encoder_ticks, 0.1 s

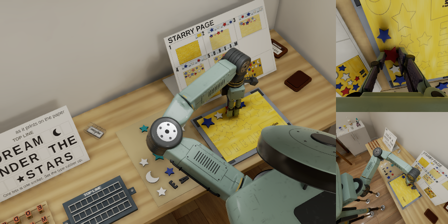R joints -37 108 83 110 70 90 32, 649 -159 888, 0 0 -100, -96 27 0, 33. Torso joints 586. Base. Camera -101 448 2147, 54 -25 -80, -48 -88 -5
1625,3282,2993,3300,2848,3071,2408,33,586,0,0,2048

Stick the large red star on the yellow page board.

1625,3279,2999,3304,2854,3066,2406,27,586,0,0,2048
